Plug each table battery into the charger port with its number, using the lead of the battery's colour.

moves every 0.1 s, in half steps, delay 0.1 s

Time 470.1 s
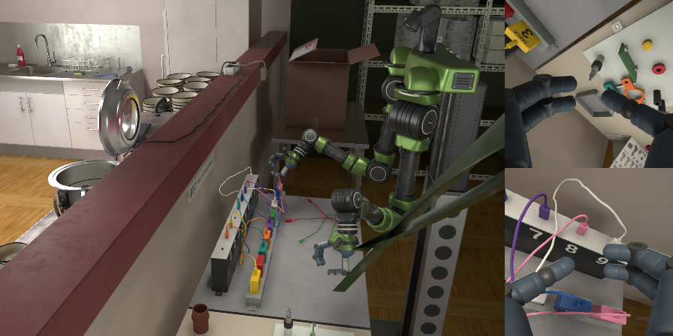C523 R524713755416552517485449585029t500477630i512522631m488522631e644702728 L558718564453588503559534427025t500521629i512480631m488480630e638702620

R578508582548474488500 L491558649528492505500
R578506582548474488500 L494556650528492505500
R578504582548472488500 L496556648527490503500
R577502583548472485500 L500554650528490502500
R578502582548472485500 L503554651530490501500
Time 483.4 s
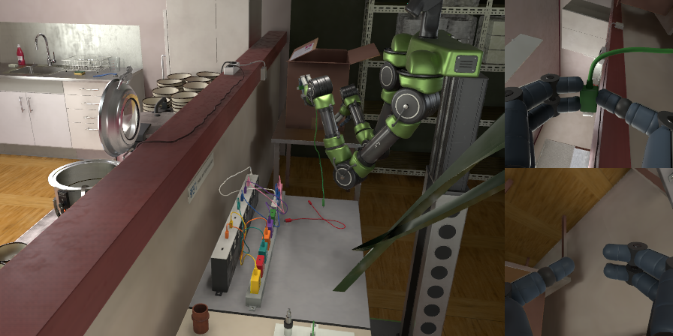C523 R613689842466591525424490435029t500477630i512522631m488522631e641686750 L553611737477491597513598512012t500515628i512486631m488486630e593674652

hold
hold
hold
hold
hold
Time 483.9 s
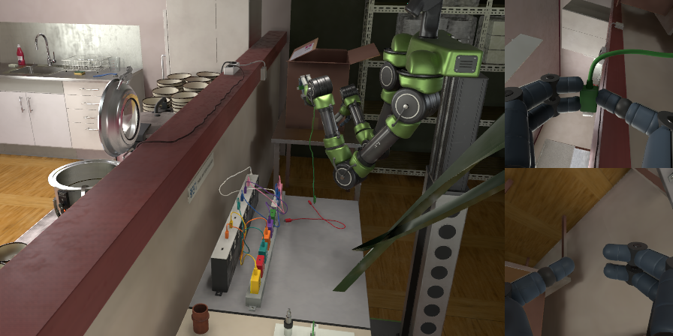C523 R613689842466591525424490435029t500477630i512522631m488522631e641686750 L553611737477491597513598512012t500515628i512486631m488486630e593674652

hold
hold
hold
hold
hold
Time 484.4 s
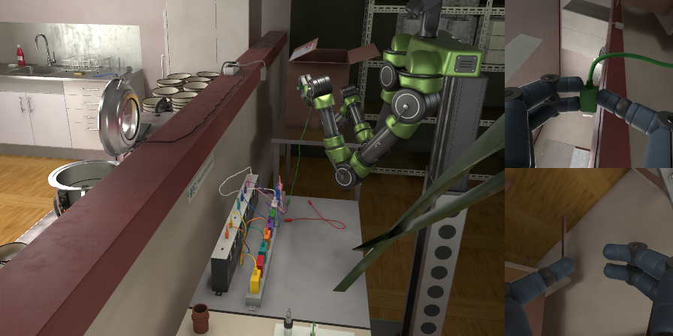C523 R613689842466591525424490435029t500477630i512522631m488522631e641686750 L553611737477491597513598512012t500515628i512486631m488486630e593674652

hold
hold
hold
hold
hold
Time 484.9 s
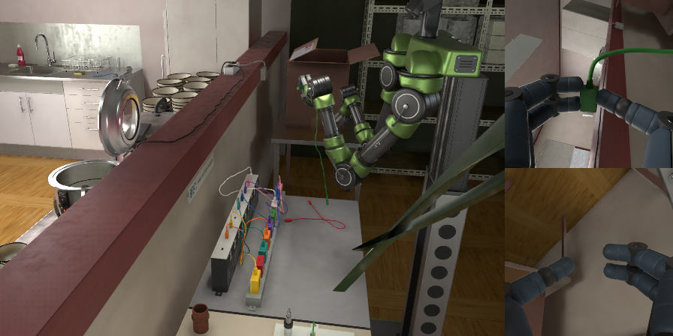C523 R613689842466591525424490435029t500477630i512522631m488522631e641686750 L553611737477491597513598512012t500515628i512486631m488486630e593674652

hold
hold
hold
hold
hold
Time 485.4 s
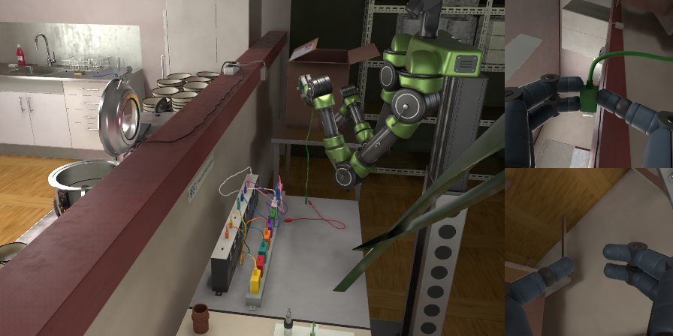C523 R613689842466591525424490435029t500477630i512522631m488522631e641686750 L553611737477491597513598512012t500515628i512486631m488486630e593674652

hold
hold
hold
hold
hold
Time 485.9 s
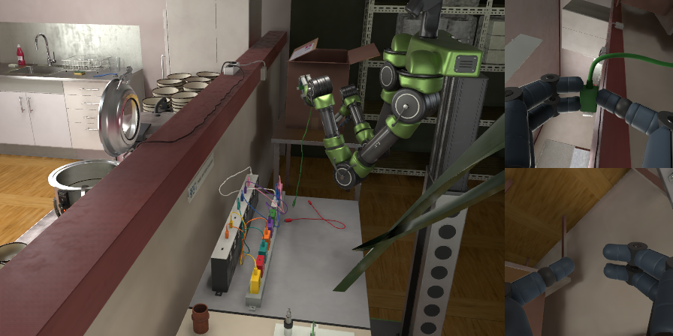C523 R613689842466591525424490435029t500477630i512522631m488522631e641686750 L553611737477491597513598512012t500515628i512486631m488486630e593674652

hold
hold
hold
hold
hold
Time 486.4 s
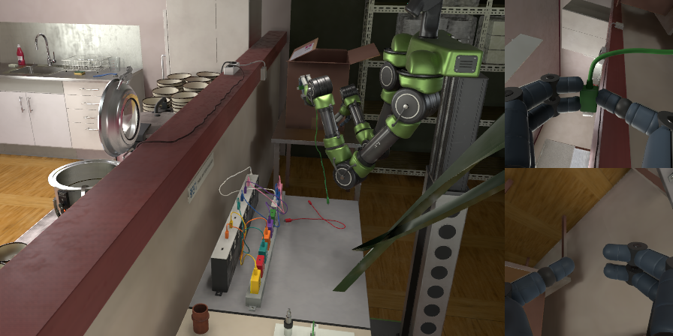C523 R613689842466591525424490435029t500477630i512522631m488522631e641686750 L553610737477491597513598512012t500515628i512486631m488486630e593674652

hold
L504506475501502502500
L504514450503506500500
L505526418506508501500
L505532398507510503500
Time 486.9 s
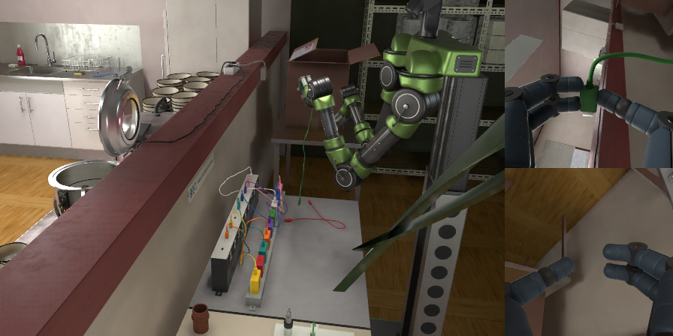C523 R613689843466591525424490435029t500477630i512522631m488522631e641686750 L553611734478491597513598512012t500515628i512486631m488486630e594675650

L507534387508510501500
L509534385508510501500i500511493
L508530398506510501500t500489494i500512492m500510494
L508528415506508501500t500487493i500513492m500512494
L506528447t500487492i500514491m500512493
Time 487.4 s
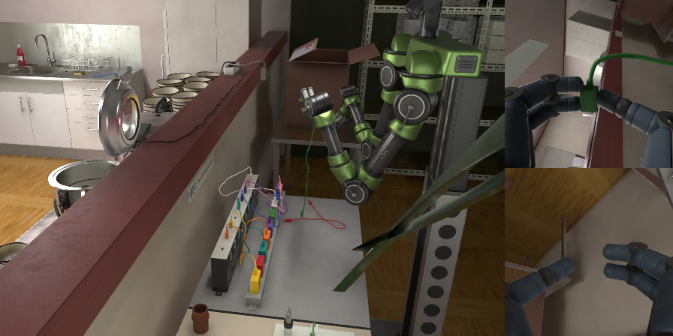C523 R613689842466591525424490435029t500477630i512522631m488522631e641686750 L554619711485486598513598516012t500515628i512486631m488486630e601683632

L505532472
L503532490
L502532496
L500532497
L502530496
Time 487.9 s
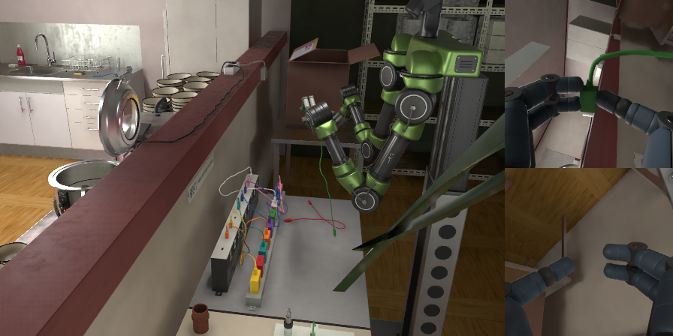C523 R613689842466591525424490435029t500477630i512522631m488522631e641686750 L554625707487484598513598517011t500515628i512486630m488486630e606685628

L502530496
L502528496
L502526496
L502522496
L503514498
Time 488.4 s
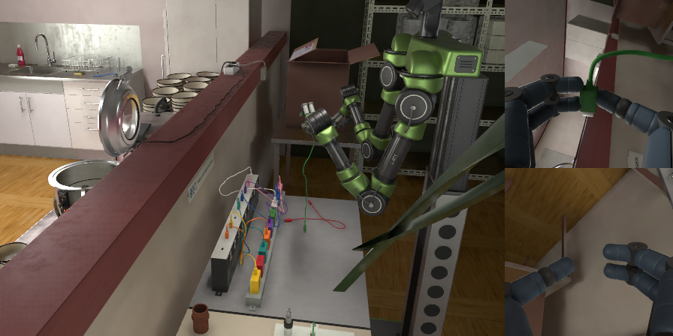C523 R613689842466591525424490435029t500477630i512522631m488522631e641686750 L554631706487484598513598517011t500515628i512486630m488486630e611687626

L502508499
hold
hold
hold
L502498496
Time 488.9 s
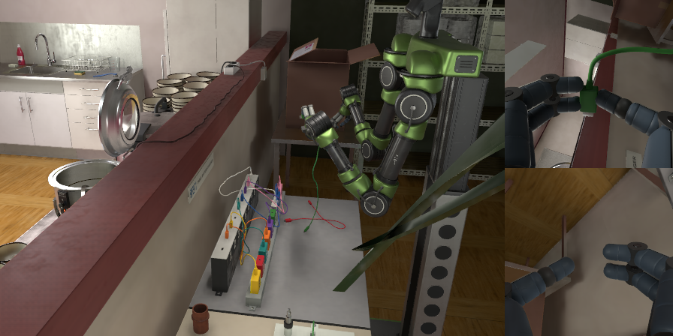C523 R613689842466591525424490435029t500477630i512522631m488522631e641686750 L554633707487485598513598517011t500515628i512486630m488486630e613687625

hold
hold
hold
hold
L499502496
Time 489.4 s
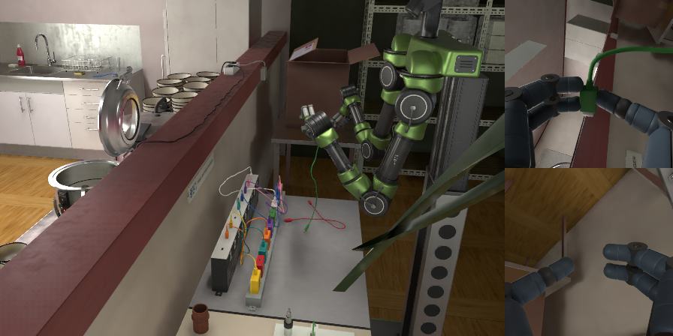C523 R613689842466591525424490435029t500477630i512522631m488522631e641686750 L554633707487485598513598517011t500515628i512486630m488486630e613687625

L483522490507494493500
L461546484516486484500
L434574476526474471500
L415594467534466465500
L404608463538462460500
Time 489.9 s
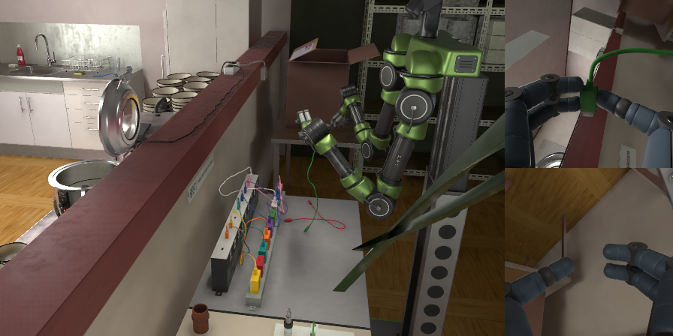C523 R613689842466591525424490435029t500477630i512522631m488522631e641686750 L547640704477478595521594527011t500515628i512486630m488486630e621689621

L400616461541460461500
L399618459541460461500
L401618458541460461500t500488494
L400616456540460459500
L402616457540460459500
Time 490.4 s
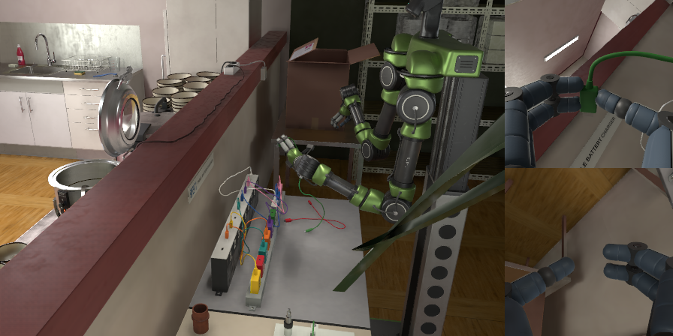C523 R613689842466591525424490435029t500477630i512522631m488522631e641686750 L525664697445464576533574559011t500515628i512486630m488486630e630690617

L404616456540458459500
L404616456541458461500
L406616454538458460500
L407618456538458460500
L407616456537458459500
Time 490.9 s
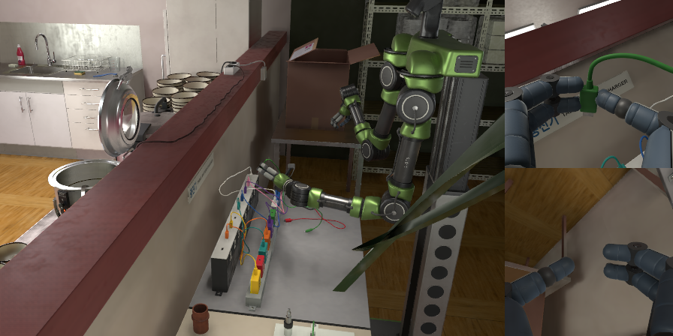C523 R613689842466591525424490435029t500477630i512522631m488522631e641686750 L506685688420465549530547583011t500515628i512486630m488486630e627690618

L408618455536458457500
L411618455535458455500
L418620458535458455500
L437612467530464459500
L456596477525470462500
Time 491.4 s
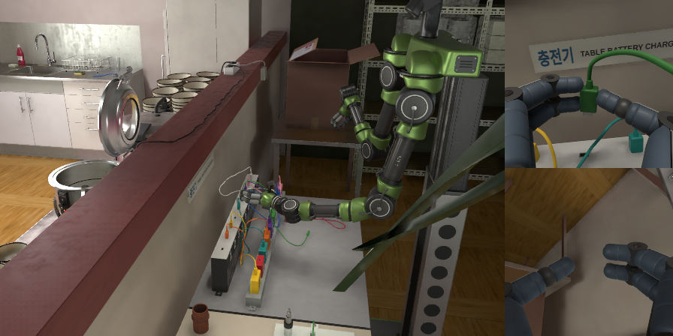C523 R613689842466591525424490435029t500477630i512522631m488522631e641686750 L487710679403484515512517598011t500515628i512486630m488486630e615688623

L478564486516482474500
hold
Lt500485491i500513493m500512494
hold
hold
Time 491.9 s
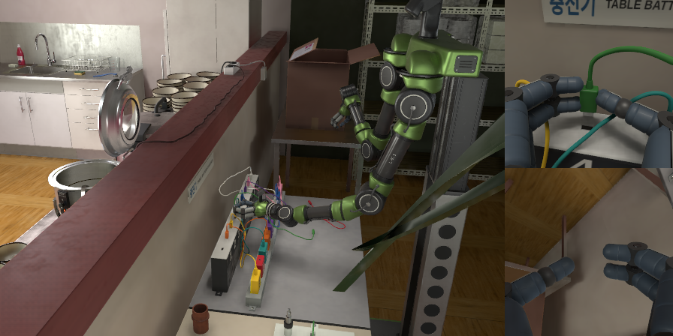C523 R613689842466591525424490435029t500477630i512522631m488522631e641686750 L481724676400500501501505600011t500514628i512486631m488486630e609686626

hold
Lt500489494i500511494m500510494
Lt500491495i500510495m500509495
L500496497
hold
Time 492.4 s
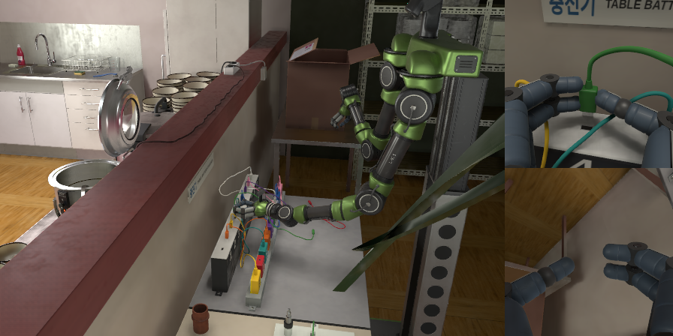C523 R613689842466591525424490435029t500477630i512522631m488522631e641686750 L481724676400500501501505600011t500514627i512486631m488486631e609686626

hold
hold
L499510496498502501500
L498520494497504502500
L497526492
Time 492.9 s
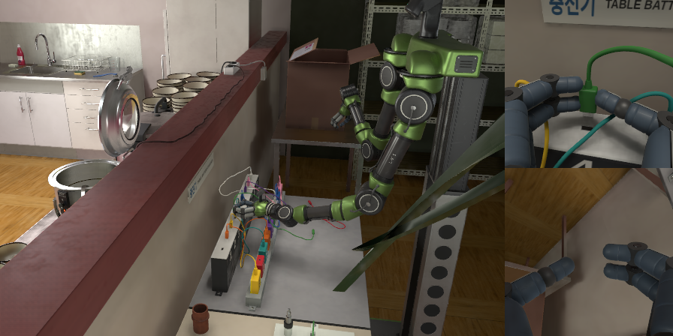C523 R613689842466591525424490435029t500477630i512522631m488522631e641686750 L481724675400500502502506600011t500514627i512486631m488486631e609686626

L501524494497502502500
L512518506
L525510521
L537502538
L544500544
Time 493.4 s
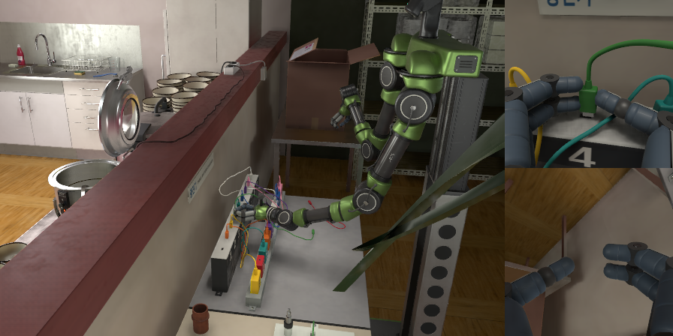C523 R613689842466591525424490435029t500477630i512522631m488522631e641686750 L482728677400499503503507600011t500514627i512486631m488486631e607686627

L536498533
L519498516
L495494489
L475492469
L466484460
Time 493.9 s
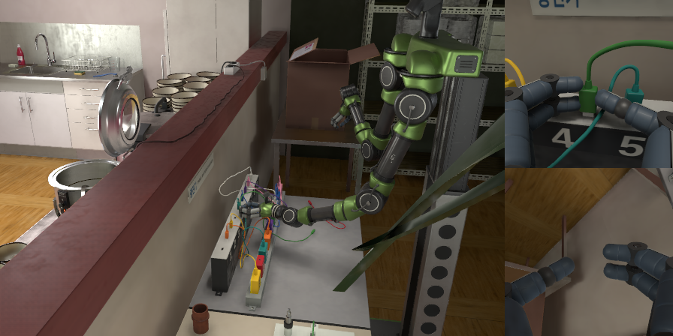C523 R613689842466591525424490435029t500477630i512522631m488522631e641686750 L486728681400499503503508600011t500514627i512486631m488486631e610686628

L468480462
L480482472
L491488484
hold
hold
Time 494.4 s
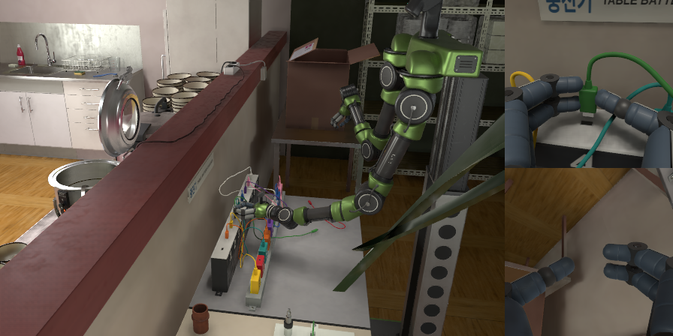C523 R613689842466591525424490435029t500477630i512522631m488522631e641686750 L481725676400499503503507600011t500514627i512486631m488486631e608686627

hold
L502504496
L504512495
L502514496t500490494i500511494m500510494
L500514497
L499510498
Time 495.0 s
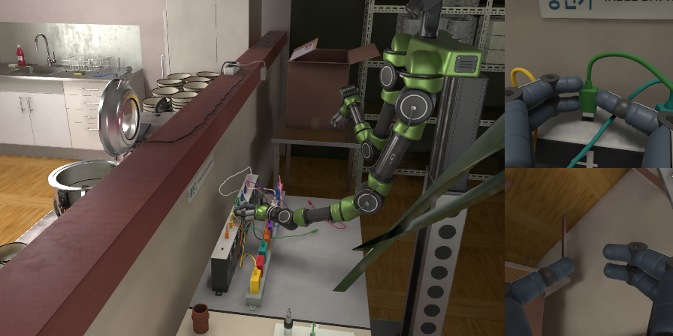C523 R613689842466591525424490435029t500477630i512522631m488522631e641686750 L481727676400499503503507600011t500514627i512486631m488486631e607686627

L500512497
L500512497
L500514497
L502514496t500488493i500512493m500511494
L502518496t500487492i500514492m500513493
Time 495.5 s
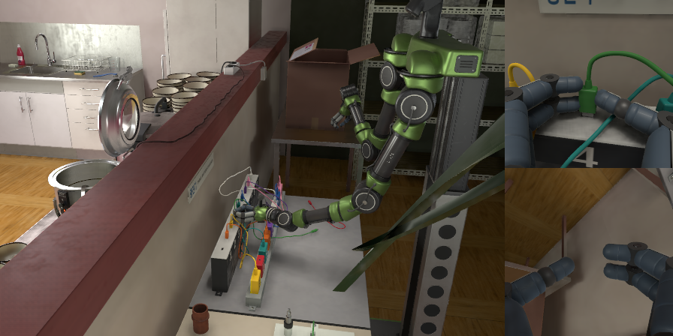C523 R613689842466591525424490435029t500477630i512522631m488522631e641686750 L481729676400498503503507600011t500514627i512486631m488486630e605685628

L502520496t500485491i500515492m500514493
L502524496m500514492
L502526496
L504530495t500486491i500515491
R498498497
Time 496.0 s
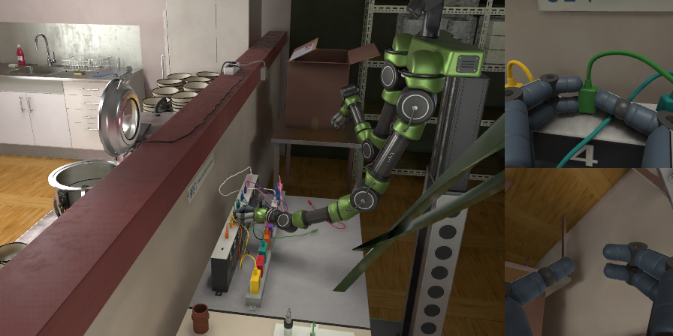C523 R613689842466591525424490435029t500477630i512522631m488522631e641686750 L481730676400498503503508600011t500513627i512485631m488485630e603684628

hold
L504514495
L504506495
L502504496
L502502496
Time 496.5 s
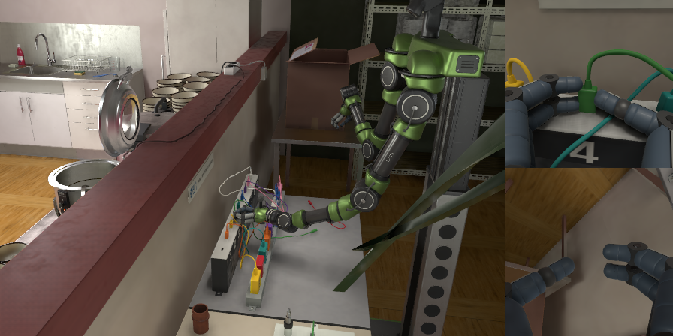C523 R613689842466591525424490435029t500477630i512522631m488522631e641686750 L481731676400499503503508600011t500513627i512485631m488486630e603685628

hold
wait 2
L503500498m500514493
L504498499500500497500t500491495i500510494m500509495
L517494500499502488500t500501500i500501498m500501499
L534490500500502480500t500507502i500495499m500495500
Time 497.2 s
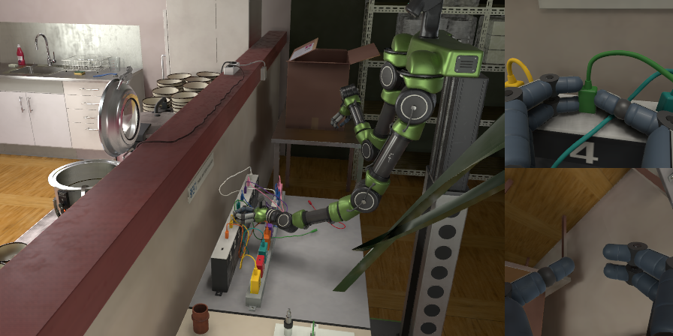C523 R613689842466591525424490435029t500477630i512522631m488522631e641686750 L481731676400499503503508600011t500513627i512485631m488485630e605685628

L550486498500502476500t500508503i500494500m500494500
L556482496500500473500t500508503i500494500
L555480495499500471500i500497500
L553478494501498470500t500501500i500499500m500499500
L553482494499498468500
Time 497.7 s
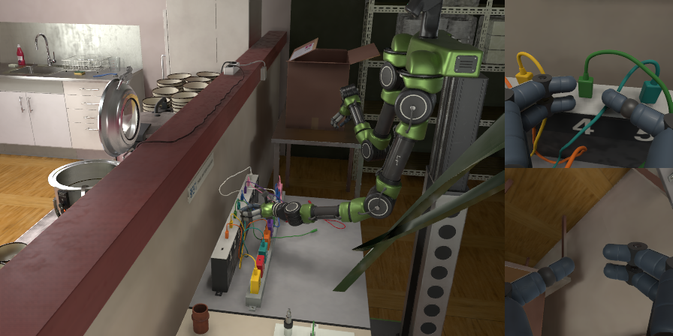C523 R613689842466591525424490435029t500477630i512522631m488522631e641686750 L491728676402518504506508600027t500523630i512479631m488479631e620689622

L554482493499498468500
L558482495499500464500
L563482492499498461500
L551484493499498468500
L533492491
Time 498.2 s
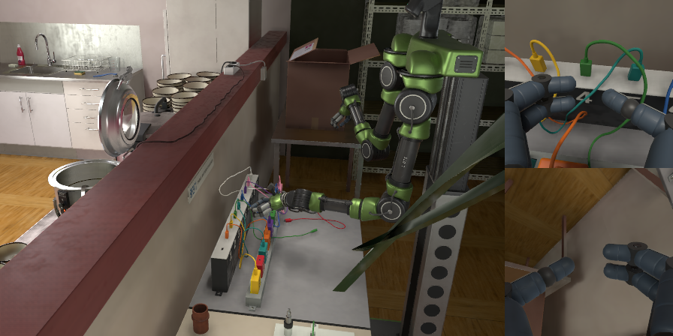C523 R613689842466591525424490435029t500477630i512522631m488522631e641686750 L502725676409541504507507599026t500522630i512479631m488479631e629690618

L514498495
hold
hold
hold
R494514475498506504500 L512492472488508501500
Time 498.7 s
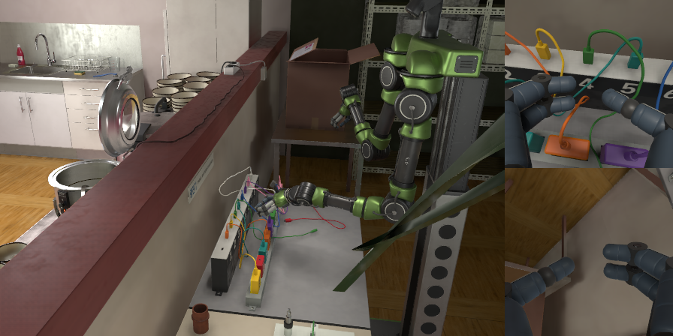C523 R613689842466591525424490435029t500477630i512522631m488522631e641686750 L505725675411546503507507600026t500522630i512479631m488479631e630690617

R484532447494514509500 L522486445476516500500
R471556412489524513500 L537482407460526499500
R462568389486530518500m500499500 L545482384450532499500
R458578377484534519500t500505498i500496499m500496499 L550482368443536499500
R458582373482536520500t500501500i500499500m500499500 L552484364440538499500
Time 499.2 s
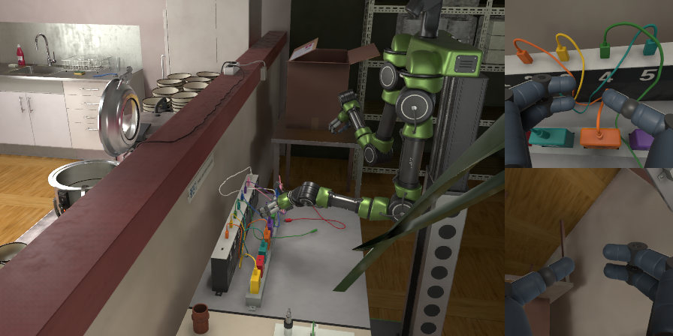C523 R608698829463590524418480447028t500477630i512522631m488522631e645689736 L510722661412547505521528594026t500522630i512479631m488479631e639690614

R458582373481536518500t500507497i500495498m500495498 L554486363439540497500
R457582371481536518500t500499501i500500501m500501500 L556486361440540496500
R457582371482536516500m500501500 L556488359439542494500
R457582371482536516500i500502501 L556488359439542494500
R459582372480536517500i500501500 L557488356441542493500
